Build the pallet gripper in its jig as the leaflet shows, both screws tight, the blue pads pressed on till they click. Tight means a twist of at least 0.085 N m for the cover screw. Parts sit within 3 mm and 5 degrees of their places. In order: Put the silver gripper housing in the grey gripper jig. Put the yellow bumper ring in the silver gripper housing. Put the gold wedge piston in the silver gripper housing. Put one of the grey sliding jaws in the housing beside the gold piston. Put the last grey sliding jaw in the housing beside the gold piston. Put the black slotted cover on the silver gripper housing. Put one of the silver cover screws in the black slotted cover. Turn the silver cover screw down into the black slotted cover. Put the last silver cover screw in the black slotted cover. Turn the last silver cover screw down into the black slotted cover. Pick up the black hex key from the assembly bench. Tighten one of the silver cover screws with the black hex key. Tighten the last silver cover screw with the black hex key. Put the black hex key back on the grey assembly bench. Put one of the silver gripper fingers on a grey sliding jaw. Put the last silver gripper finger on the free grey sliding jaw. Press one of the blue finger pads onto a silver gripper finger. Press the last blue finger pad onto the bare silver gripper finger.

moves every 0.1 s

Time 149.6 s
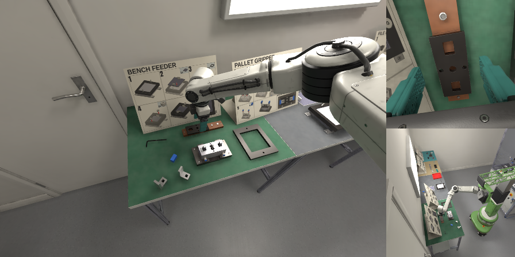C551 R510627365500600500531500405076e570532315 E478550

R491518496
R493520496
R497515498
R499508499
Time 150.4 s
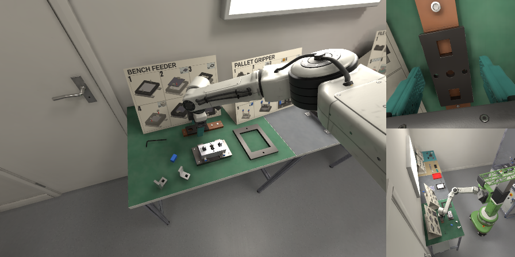C551 R508636364500600500529500404076e566537314 E478550

R500499500500500500460
hold
R500499500500500500460
R500500500500500500460
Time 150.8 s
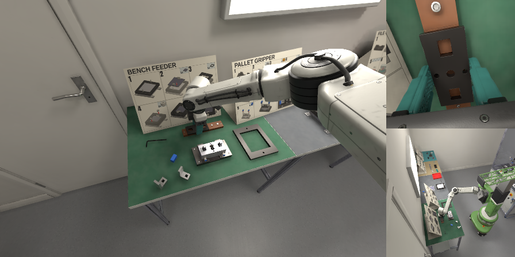C551 R507635364500600500529500404050e566537314 E478550

R500500500500500500460
R500500499500500500490
R500500499500500500490
R500500500500500500490
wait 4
R500487500
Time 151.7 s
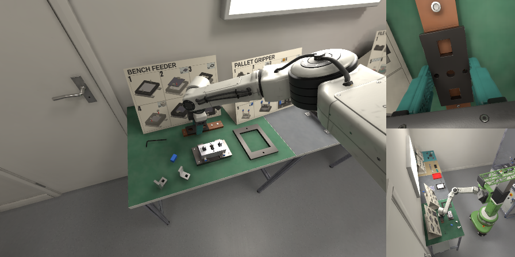C551 R507635363500600500529500404050e566537314 E478550

R500473499e507479501
R500460498
R500458492
R499466478
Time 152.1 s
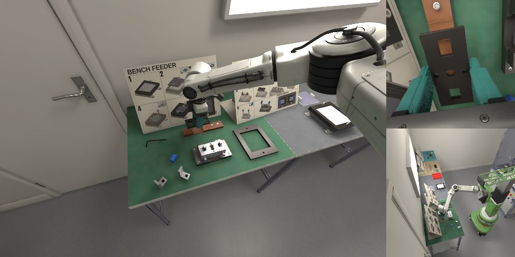C551 R507619361500600500529500404050e570527315 E478550

R499479463e518475497
R499491455e518480496
R499497453e516487496
R499500458e512493497
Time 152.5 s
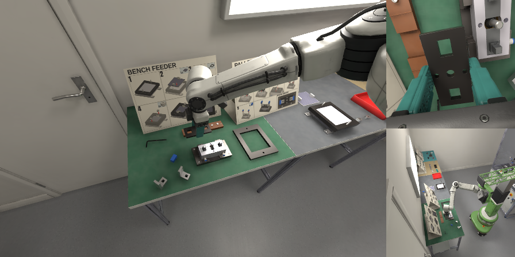C551 R507616343500600500529500404050e577518313 E478550

R499502466e507495498
R499505479
R499509489
R500506496
